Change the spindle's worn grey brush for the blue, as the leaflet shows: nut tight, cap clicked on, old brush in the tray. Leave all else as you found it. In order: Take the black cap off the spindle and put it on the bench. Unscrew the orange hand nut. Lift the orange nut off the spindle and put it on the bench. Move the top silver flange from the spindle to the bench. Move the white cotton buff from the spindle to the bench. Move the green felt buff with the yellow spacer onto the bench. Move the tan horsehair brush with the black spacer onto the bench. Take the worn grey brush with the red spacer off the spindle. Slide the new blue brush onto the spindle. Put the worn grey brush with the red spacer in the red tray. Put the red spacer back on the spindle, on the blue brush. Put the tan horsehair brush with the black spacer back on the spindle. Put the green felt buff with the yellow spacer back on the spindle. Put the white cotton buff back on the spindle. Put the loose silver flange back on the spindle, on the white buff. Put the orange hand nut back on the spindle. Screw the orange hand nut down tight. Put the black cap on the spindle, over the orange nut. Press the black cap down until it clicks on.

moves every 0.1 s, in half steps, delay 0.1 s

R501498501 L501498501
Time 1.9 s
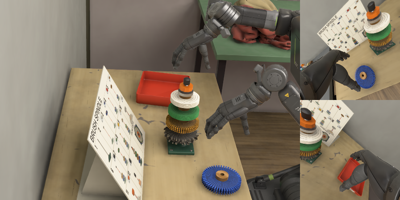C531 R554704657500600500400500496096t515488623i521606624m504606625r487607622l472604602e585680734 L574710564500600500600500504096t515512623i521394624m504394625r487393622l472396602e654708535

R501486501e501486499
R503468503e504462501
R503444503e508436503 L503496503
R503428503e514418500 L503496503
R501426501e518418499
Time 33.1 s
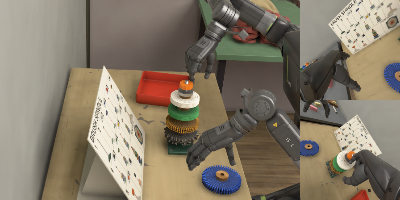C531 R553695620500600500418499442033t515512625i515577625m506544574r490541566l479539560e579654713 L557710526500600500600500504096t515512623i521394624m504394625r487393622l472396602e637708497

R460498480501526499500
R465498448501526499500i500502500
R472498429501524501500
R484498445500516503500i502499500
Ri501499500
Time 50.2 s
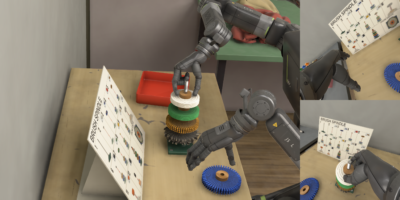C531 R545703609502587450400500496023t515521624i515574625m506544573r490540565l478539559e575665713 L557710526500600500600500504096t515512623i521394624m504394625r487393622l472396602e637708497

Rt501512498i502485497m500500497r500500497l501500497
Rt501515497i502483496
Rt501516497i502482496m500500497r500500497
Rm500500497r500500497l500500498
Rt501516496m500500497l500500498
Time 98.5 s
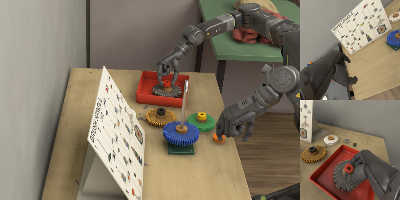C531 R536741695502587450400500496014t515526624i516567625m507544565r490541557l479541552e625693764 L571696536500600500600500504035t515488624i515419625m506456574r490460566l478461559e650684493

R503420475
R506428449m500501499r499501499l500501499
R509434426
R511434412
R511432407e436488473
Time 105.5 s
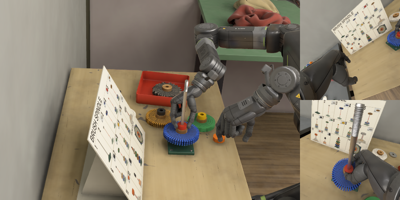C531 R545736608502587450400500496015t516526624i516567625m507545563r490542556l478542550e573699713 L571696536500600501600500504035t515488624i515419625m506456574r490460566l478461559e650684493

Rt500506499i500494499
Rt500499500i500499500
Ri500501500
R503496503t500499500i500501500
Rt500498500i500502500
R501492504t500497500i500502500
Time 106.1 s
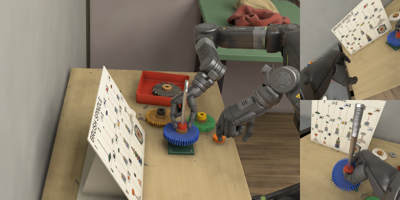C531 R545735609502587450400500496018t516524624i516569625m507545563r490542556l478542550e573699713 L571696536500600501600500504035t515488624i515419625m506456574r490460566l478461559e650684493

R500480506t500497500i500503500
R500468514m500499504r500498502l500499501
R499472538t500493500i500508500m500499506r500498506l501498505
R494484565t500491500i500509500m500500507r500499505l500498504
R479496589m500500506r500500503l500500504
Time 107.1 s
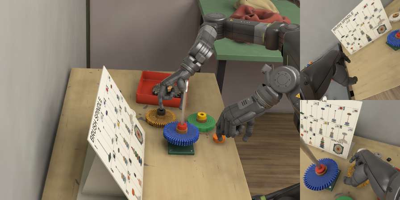C531 R533734638502587450400500496035t515512624i515580625m507544574r490540563l479539559e587695738 L571696536500600501600500504035t515488624i515419625m506456574r490460566l478461559e650684493

R476532547r500500502l500500501
R492534523r500500502
R499522507
hold
hold
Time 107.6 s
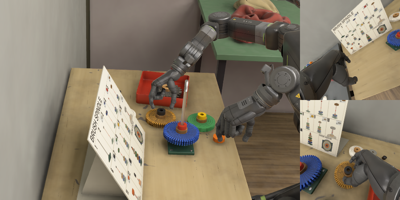C531 R529741646502587450400500496035t515512624i515581625m507544574r490540566l478539560e590698741 L571696536500600501600500504035t515488624i515419625m506456574r490460566l478461559e650684493

hold
hold
R501514501
R501528501t500503500i500497500
R501534501i500498500
R501526501t500508500i500492500m500500499r500500499l501500499
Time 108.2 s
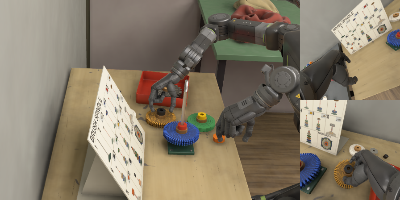C531 R529746646502587450400500496032t515514624i515579625m507544574r490540566l478539560e590700741 L571696536500600501600500504035t515488624i515419625m506456574r490460566l478461559e650684493

R501514501t500504500i500497500m499500500r501500500l501500500
Rt500505500i500494500m500500499r500500499l500500499
Rt500499500i500501500m500500501r500500501l500500501
Rt500500501i500498500l500500501
Rt499503500i499501500
Rl500500499
Rt500505500i500501500l500500499
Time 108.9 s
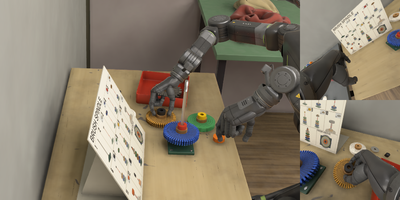C531 R529748646502587450400500496024t515520624i515574625m506544575r490540567l479539560e590701741 L571696536500600501600500504035t515488624i515419625m506456574r490460566l478461559e650684493

Rt500502500i500497500
Rt501508499i501491499m500500498r500500498l500500499
Rt501514497i502484497m500500497r500500497l501500497
Rt501516496i502483496m500500497r500500497
Rt502517496i502483496m500500497r500500497l501501497
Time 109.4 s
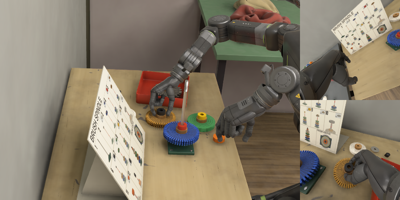C531 R529748646502587450400500496020t515523624i515572625m506544572r490540564l479539557e590701741 L571696536500600501600500504035t515488624i515419625m506456574r490460566l478461559e650684493

Rt501517496m500500497r500500497l501501497
Rm500500497r500500497
Rm500500497r500500497l500500498
hold
Rm500500497r500501497l500500498
R501488501
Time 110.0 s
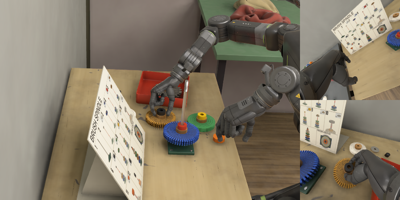C531 R529748646502587450400500496020t515523624i515572625m506544567r490540559l479540553e590701741 L571696536500600501600500504035t515488624i515419625m506456574r490460566l478461559e650684493

R503470500m500500497l500501498
R504444496t502517496r499501498
R508420489
R510404482m500501499r500501499l500501500e486452492
R513394476
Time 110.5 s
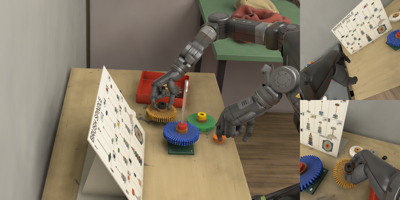C531 R530736644502587450400500496020t515523624i515572625m506544564r490542556l478541551e588694740 L571696536500600501600500504035t515488624i515419625m506456574r490460566l478461559e650684493

R513392473
R514392472
R513392473
R514392475
R514392475
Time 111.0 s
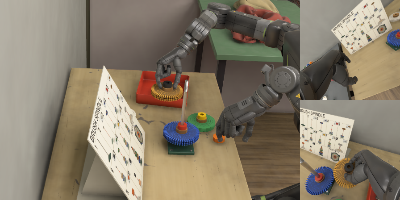C531 R532709637502587450400500496020t515523624i515572625m506545563r490542556l478542551e583681735 L571696536500600501600500504035t515488624i515419625m506456574r490460566l478461559e650684493

R513392476
R514392475e489436469
R514392475
R517404466
R521426456
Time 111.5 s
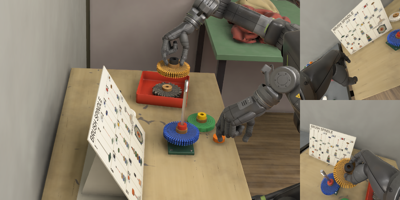C531 R536682630502587450400500496020t515523624i515572625m506545563r490542556l478542551e580666726 L571696536500600501600500504035t515488624i515419625m506456574r490460566l478461559e650684493

R527460442
R533490428
R534514426
R530522439
R521524462
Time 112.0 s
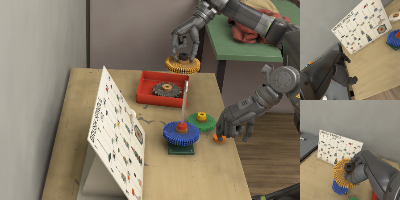C531 R543677613502587450400500496020t515523624i515572625m506545563r490542556l478542551e575661712 L571696536500600501600500504035t515488624i515419625m506456574r490460566l478461559e650684493

R514526480
R507522493
hold
hold
hold
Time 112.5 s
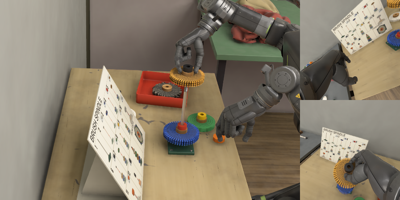C531 R544682609502587450400500496020t515523624i515572625m506545563r490542556l478542551e574662710 L571696536500600501600500504035t515488624i515419625m506456574r490460566l478461559e650684493

R503498503
R503502503
R504506504
R506508503
R504508501
R501508501
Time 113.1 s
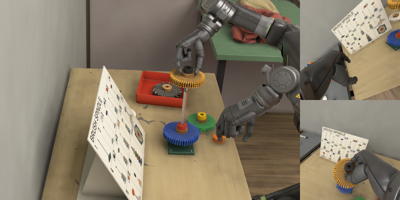C531 R545684609502587450400500496020t515523624i515572625m506545563r490542556l478542551e574663711 L571696536500600501600500504035t515488624i515419625m506456574r490460566l478461559e650684493

R501508501
R503508503
R503510503
R501510504
R503508503
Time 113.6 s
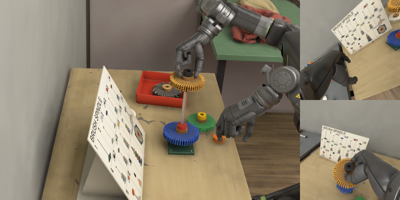C531 R545687609502587450400500496020t515523624i515572625m506545563r490542556l478542551e574665711 L571696536500600501600500504035t515488624i515419625m506456574r490460566l478461559e650684493

R501508501
R501508501
R501510501
R503508503
R503508503
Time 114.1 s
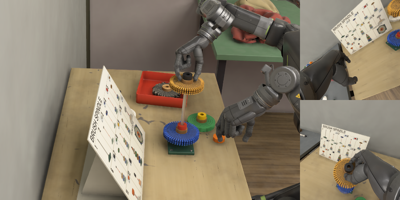C531 R545690609502587450400500496020t515523624i515572625m506545563r490542556l478542551e573667711 L571696536500600501600500504035t515488624i515419625m506456574r490460566l478461559e650684493

R501508504
R503510503
R501508501
R501508501
R503508503
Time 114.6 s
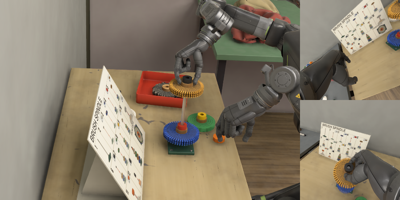C531 R545693609502587450400500496020t515523624i515572625m506545563r490542556l478542551e573668712 L571696536500600501600500504035t515488624i515419625m506456574r490460566l478461559e650684493

R503508503
R503508503
hold
hold
R501498501
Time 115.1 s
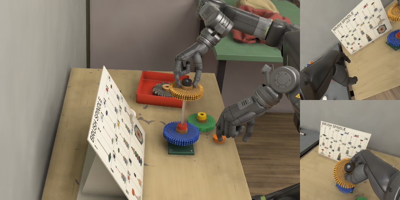C531 R545695609502587450400500496020t515523624i515572625m506545563r490542556l478542551e573669712 L571696536500600501600500504035t515488624i515419625m506456574r490460566l478461559e650684493

hold
hold
R503514503
R503536503
R501562504
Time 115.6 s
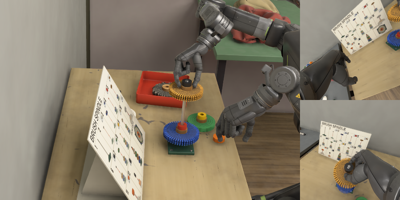C531 R545697609502587450400500496020t515523624i515572625m506545563r490542556l478542551e573671712 L571696536500600501600500504035t515488624i515419625m506456574r490460566l478461559e650684493

R503578503
R501590501
R501590501e497546503
R503576503
R503556503
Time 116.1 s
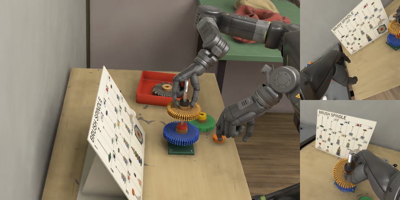C531 R545719609502587450400500496020t515523624i515572625m506545563r490542556l478542551e572683713 L571696536500600501600500504035t515488624i515419625m506456574r490460566l478461559e650684493

R503538503
R501524501
hold
R503500503
hold
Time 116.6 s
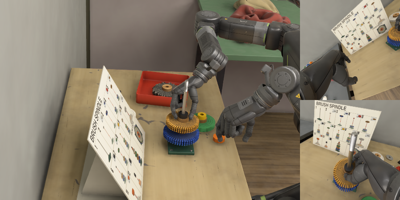C531 R545726609502587450400500496020t516523624i515572625m506545563r490542556l478542551e572686714 L571696536500600501600500504035t515488624i515419625m506456574r490460566l478461559e650684493

hold
Rt500513497i501487497r500501500
R501498501t500504499i500496499
Rt500499500i500501500r500499500
R501496501t500499500i500501500r500499500
Rt500498500i500502500
R501492501t500498500i500502500
R501482504t500494500i500505500m500500502r500500501l500499501
R503472511t500496500i500503500m500499505r500499502l501498503
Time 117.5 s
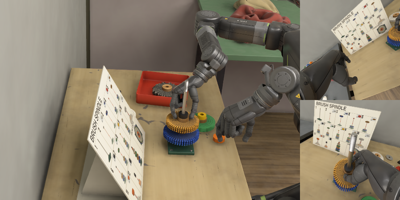C531 R545725609502587450400500496027t516519624i515577625m506545563r490542557l478541551e572686714 L571696536500600501600500504035t515488624i515419625m506456574r490460566l478461559e650684493

R501472533t500493500i500505500m500498507r500499506l501498505
R503480551i500503500m500499507l500500504
R516492569m500500506l500500503
R534504576r500500502
R551518576r500500502l500500502
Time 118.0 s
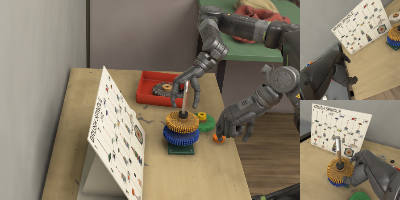C531 R548722622502587450400500496035t516513624i515581625m506543573r490541563l478540557e578684726 L571696536500600501600500504035t515488624i515419625m506456574r490460566l478461559e650684493

R562528574
R565540568r500500502l500500502
R562550562
R554556554e547528550
R542556545e542528540
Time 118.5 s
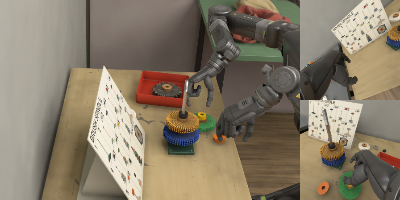C531 R563733638502587450400500496035t516512624i515581625m506544574r491540565l478540559e590691743 L571696536500600501600500504035t515488624i515419625m506456574r490460566l478461559e650684493

R525550528e528526523
R511538511
R503522503
hold
hold
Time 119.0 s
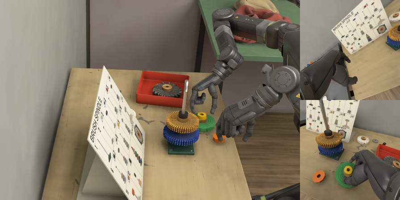C531 R566741642502587450400500496035t516512624i515581625m506544574r491541565l478540559e594695746 L571696536500600501600500504035t515488624i515419625m506456574r490460566l478461559e650684493

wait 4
R500498500
hold
hold
hold
R501514501
R501528501t500503500i500497500
R501534501t500505500i500495500
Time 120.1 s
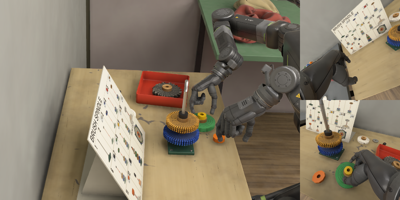C531 R566743641502587450400500496035t516512624i515581625m506544574r491541565l478540559e594697746 L571696536500600501600500504035t515488624i515419625m506456574r490460566l478461559e650684493

R503526503
R503516503t499504500i500496500
Rt499501500i500499500
Rt500503500i500496500
Rt500509499i501491499m500500497r499500498l501500498
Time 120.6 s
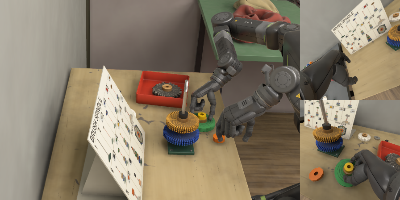C531 R566748642502587450400500496027t515517624i515575625m506544574r491541565l478540559e595700746 L571696536500600501600500504035t515488624i515419625m506456574r490460566l478461559e650684493

Rt501515497i502485497r500500497
Rt501516497i502485497m500500497r500500497l501500497
Rt501514497i501487497m500500497r500500497
Ri501487497m500500497r500500497l500500498
Ri501486497m500500497r500500497l500500498
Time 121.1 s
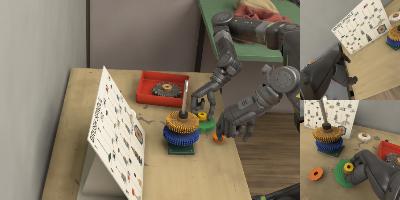C531 R566748642502587450400500496021t516522624i516571625m506544569r490540561l479540556e595700746 L571696536500600501600500504035t515488624i515419625m506456574r490460566l478461559e650684493

Rm500500497r500500497l500501498
hold
R500488500t501514497m500500497r500501498l500501498
R500470500
R497444497
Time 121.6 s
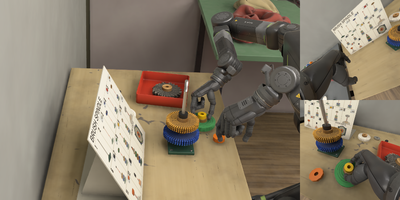C531 R566746641502587450400500496021t516522624i515571625m506544564r490541558l478541553e594698746 L571696536500600501600500504035t515488624i515419625m506456574r490460566l478461559e650684493

R493420490m500501498r499501498l500501498e482450490
R490404482t501516497i502484497e475440483
R487396479m500501499e473436479
R486394477i502484496r500501500e476436476
R484392476e477436472
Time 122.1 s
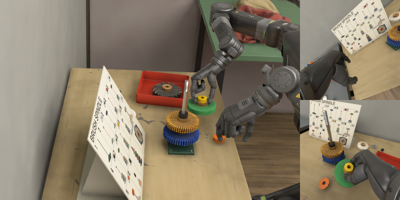C531 R563723637502587450400500496021t516522624i515571625m506545563r490542556l478542551e589684741 L571696536500600501600500504035t515488624i515419625m506456574r490460566l478461559e650684493

R486392477e482436473
R486394477e484438470
R486394477e489438472
R486394477
R486392477
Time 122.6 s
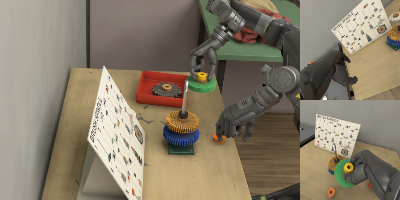C531 R559696630502587450400500496021t516521624i515570625m506545563r490543556l478542551e585668734 L571696536500600501600500504035t515488624i515419625m506456574r490460566l478461559e650684493

R486394477
R482406473
R475424463
R466456449
R458492435
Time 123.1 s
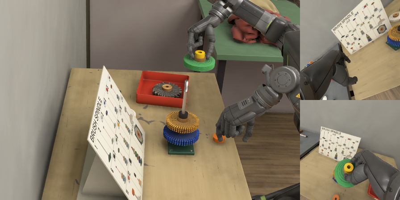C531 R553675621503587450400501496021t516521624i515570625m506545563r490543556l478542551e581658722 L571696536500600500600500504035t515488624i515419625m506456574r490460566l478461559e650684493

R458516435
R465524445
R476526465e486504466
R489526480
R497520494
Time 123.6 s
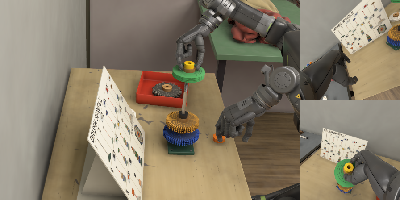C531 R545681609503587450400501496021t516521624i515570625m506545563r490543556l478542551e576659711 L571696536500600501600500504035t515488624i515419625m506456574r490460566l478461559e650684493

hold
hold
hold
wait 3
R504498504
hold
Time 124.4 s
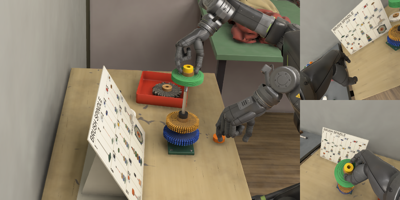C531 R545683608502587450400500496021t516521624i515570625m506545563r490543556l478542551e575659711 L571696536500600501600500504035t515488624i515419625m506456574r490460566l478461559e650684493

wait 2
R500500503
R500504503
R500508503
R503508503
R503508503
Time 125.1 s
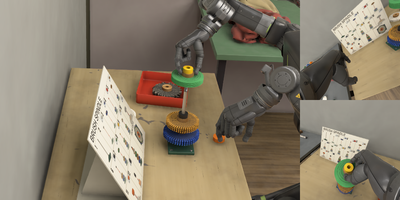C531 R544684609502587450400500496021t516521624i515570625m506545563r490543556l478542551e575660711 L571696536500600501600500504035t515488624i515419625m506456574r490460566l478461559e650684493

R503508503
R501508501
R501508501
R503508503
R503508503
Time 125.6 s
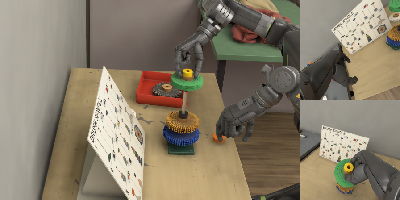C531 R544687609502587450400500496021t516521624i515570625m506545563r490543556l478542551e575662712 L571696536500600501600500504035t515488624i515419625m506456574r490460566l478461559e650684493

R503508503
R501508501
R503508503
R503508503
R501508504
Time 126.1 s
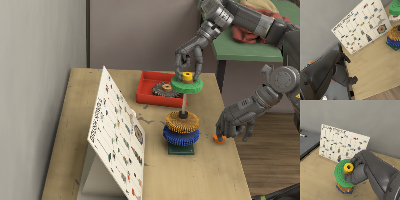C531 R545690609502587450400500496021t516522624i515570625m506545563r490543556l478542551e575663712 L571696536500600501600500504035t515488624i515419625m506456574r490460566l478461559e650684493

R500510503
R501510501
R503508503
R503508503
R503508503t500516496i502485496
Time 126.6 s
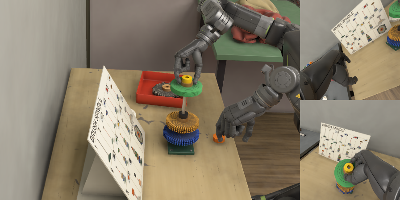C531 R544693609502587450400500496021t516522624i515570625m506545563r490543556l478542551e574665712 L571696536500600501600500504035t515488624i515419625m506456574r490460566l478461559e650684493

R503508503
R503508503
R501510501
hold
hold
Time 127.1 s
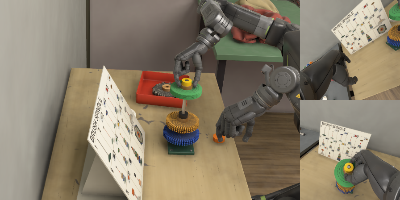C531 R544695609502587450400500496021t515522624i515571625m506545563r490543556l478542551e574666713 L571696536500600501600500504035t515488624i515419625m506456574r490460566l478461559e650684493

hold
R503514503
R503534503
R501558504
R503570503
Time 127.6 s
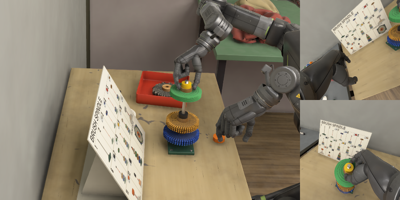C531 R545700609502587450400500496021t515522624i515571625m506545563r490543556l478542551e573670713 L571696536500600501600500504035t515488624i515419625m506456574r490460566l478461559e650684493

R503566503
R503552503
R503534503
R503520503
R503508503
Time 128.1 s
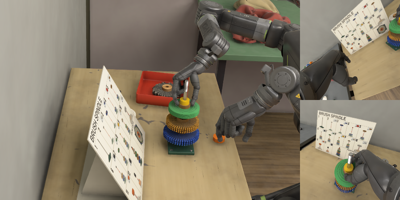C531 R545714609502587450400500496021t515522624i516571625m506545563r490543556l478542551e572677713 L571696536500600501600500504035t515488624i515419625m506456574r490460566l478461559e650684493

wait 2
Rt501511498i501488498
R500498503t500504499i500496499
Rt500499500i500501500
Ri500501500
R501496501t499498500i500502500
R503492503i500502500
R503480506t499495500i500505500m500500502r500499501l500499501
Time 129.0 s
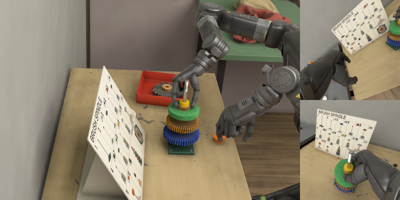C531 R544715609502587450400500496025t515520624i515574625m506545563r490543556l478542551e572677713 L571696536500600501600500504035t515488624i515419625m506456574r490460566l478461559e650684493

R500470514t500497500i500503500m500499505r500498503
R497472537t500494500i500506500m500498507r500498506l501498505
R492480559m500499507l501499503
R470496569m500500506l501499506e527498558
R446508565r500500502e523508548
